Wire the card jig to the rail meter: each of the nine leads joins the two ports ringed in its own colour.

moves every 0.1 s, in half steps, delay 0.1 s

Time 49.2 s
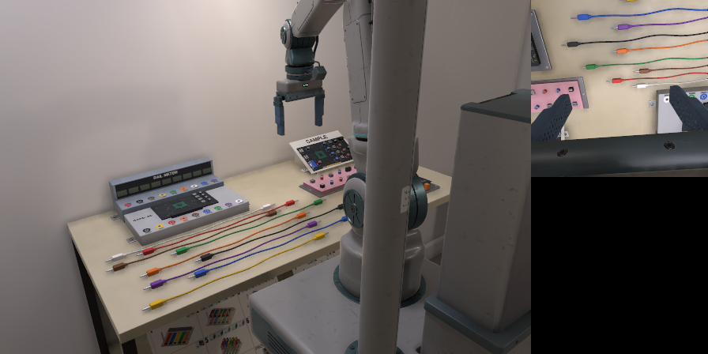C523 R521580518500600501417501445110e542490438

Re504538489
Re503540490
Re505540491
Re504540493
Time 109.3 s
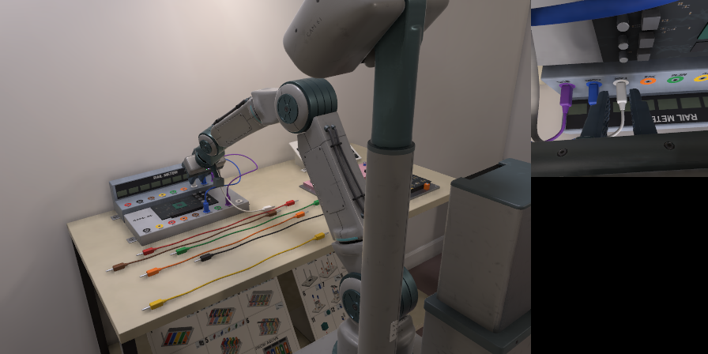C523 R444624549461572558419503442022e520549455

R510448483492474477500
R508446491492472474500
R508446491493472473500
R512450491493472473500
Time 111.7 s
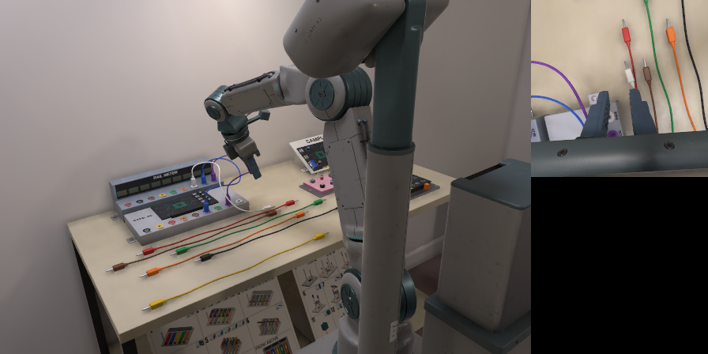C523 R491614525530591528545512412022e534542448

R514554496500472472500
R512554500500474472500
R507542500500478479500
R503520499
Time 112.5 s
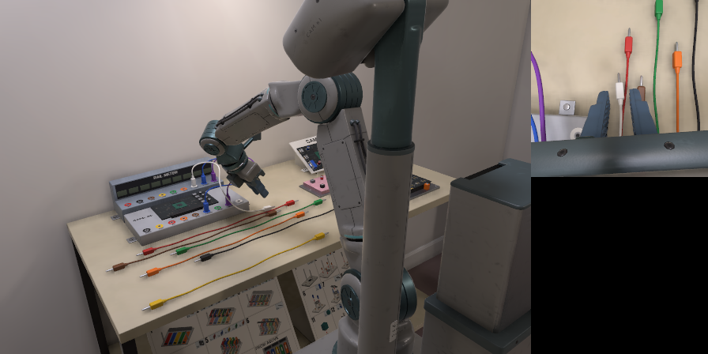C523 R494627525543582537565499424022e531544451

R515544513497500505500
R515548513
R511540509499500502500
R506530506
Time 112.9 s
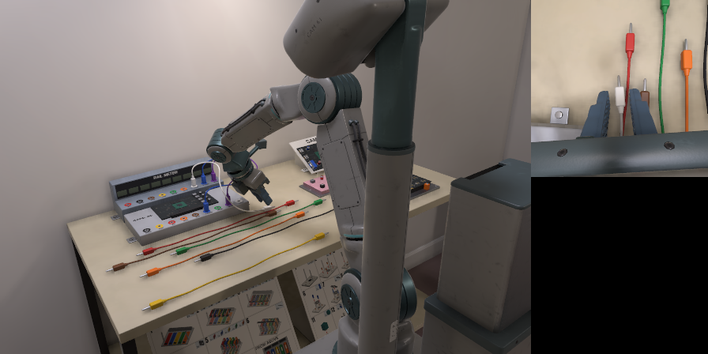C523 R496635527541584535565500424022e531546454

R503520502
R500508500
hold
R500500500
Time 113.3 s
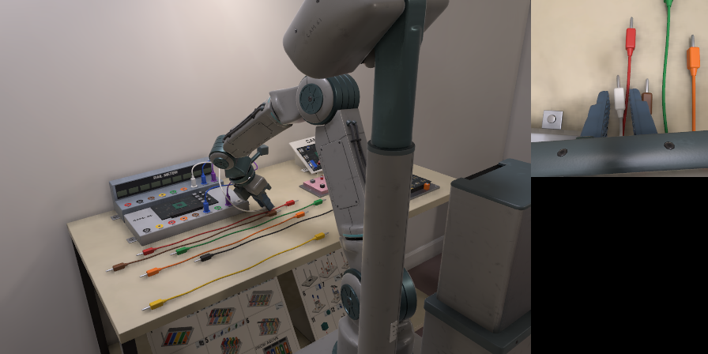C523 R497639528541584535565500424022e530547456

hold
R500500500500500500478
hold
hold
hold
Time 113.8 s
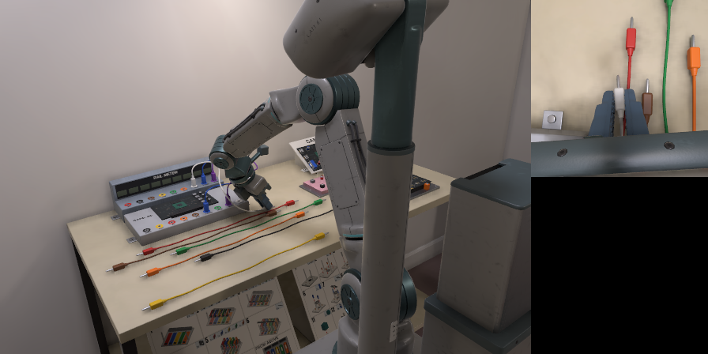C523 R497639528541584535565500424011e530547456

R500498500499502502500
R498490499499510509500
R497480498501518519500
R495478497500522523500
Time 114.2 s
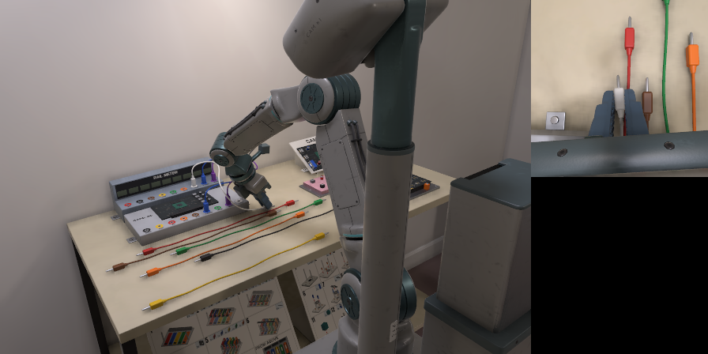C523 R497637527539586533562502421011e531546456

R495480497500526528500
R492482498500528528500
R491480499502526529500
R488484498502526529500
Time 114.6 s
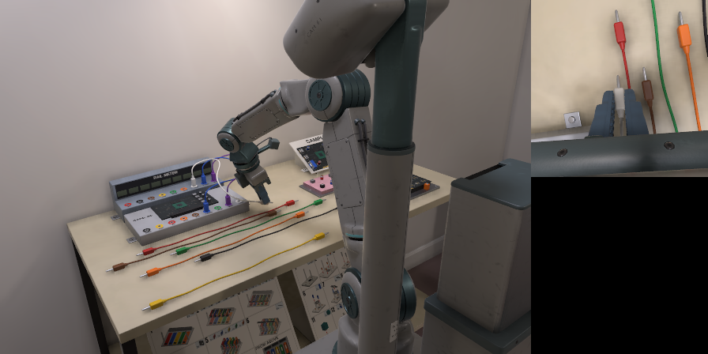C523 R495633527527592527544514411011e534544452

R488484498502526529500
R485484498500526528500
R485484498502526529500
R484484500502528529500
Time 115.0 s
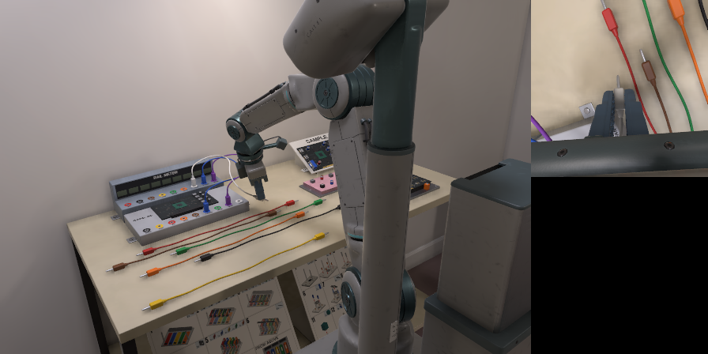C523 R492630527511596524522521405011e537542449

R485484498503526527500
R482484499503526527500
R482484499505526528500
R481484501505526528500
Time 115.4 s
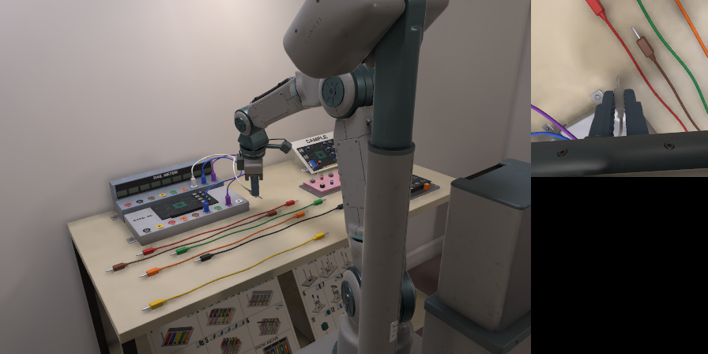C523 R489626526496597526498526403011e540541445

R484484500505526528500
R482482499505526528500
R483482502505526528500
R483484502505526528500
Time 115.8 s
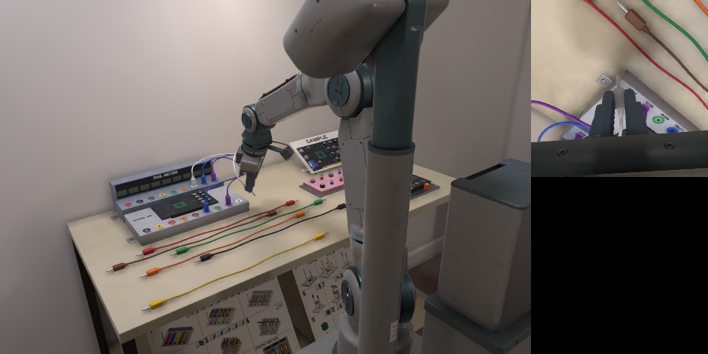C523 R485623526482593531474526407011e542539440

R483482502505526528500
R484482500506526529500
R483484502506526529500
R483488502507526527500
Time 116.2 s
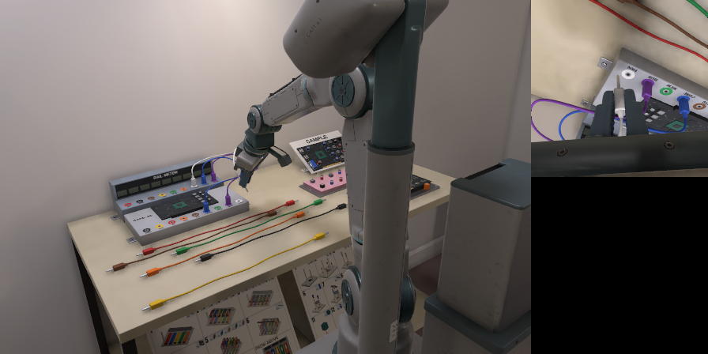C523 R481619526469586540451522415011e543538434

R483492502506526526500
R486502501507526527500
R491512504507526527500
R495516504507528527500
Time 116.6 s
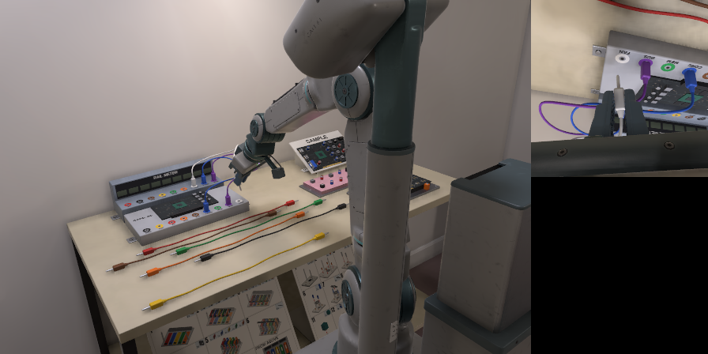C523 R478618527461577551432513428011e544537430

R500516504507526527500
R501518503508524523500
R502520504505520519500
R497514501503510511500
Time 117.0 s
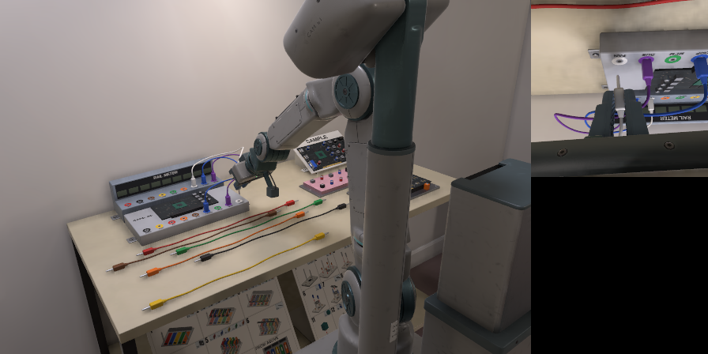C523 R478622528458567562419503442011e543537429

hold
hold
hold
R500508500
R498516499
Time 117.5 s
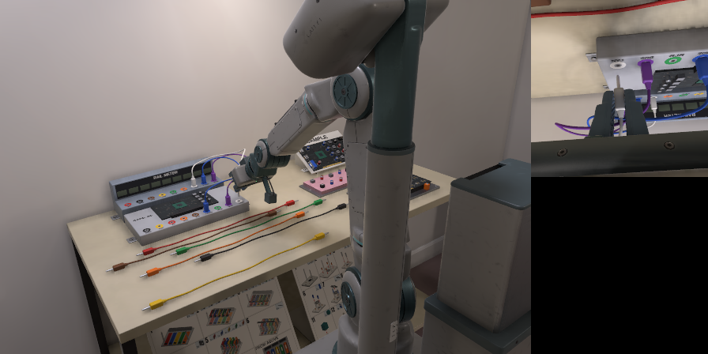C523 R478623528458565563417500444011e543537429

R498518499
R498516499500502500500
R500514500
R500512500
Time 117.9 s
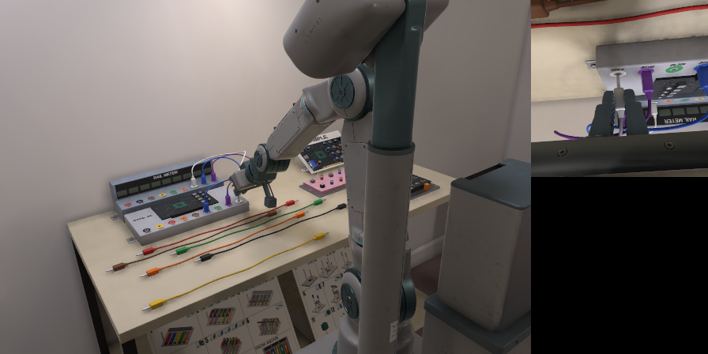C523 R477627528458565564417500445011e542537431

R500508500
hold
hold
R500516500
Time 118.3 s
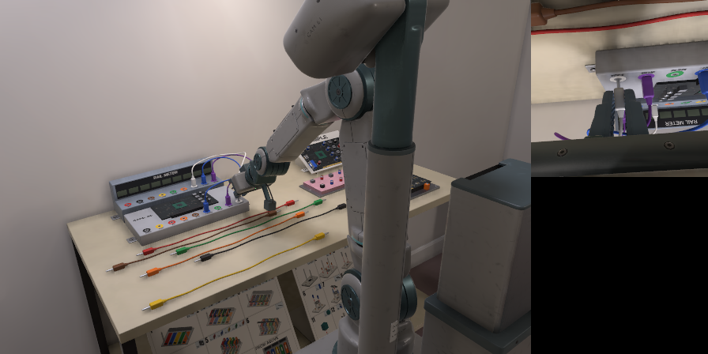C523 R477628528458564564417500445011e541537432

R499528502
R497534505
R496534507
R497530505
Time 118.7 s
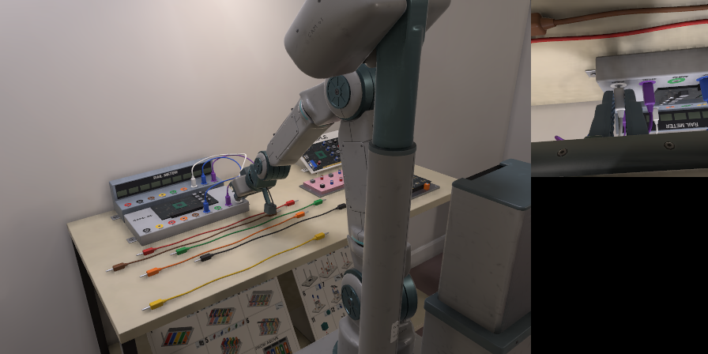C523 R477631528458564565417500445011e540538434

R499526502
R500518500
R500510500
R500504500
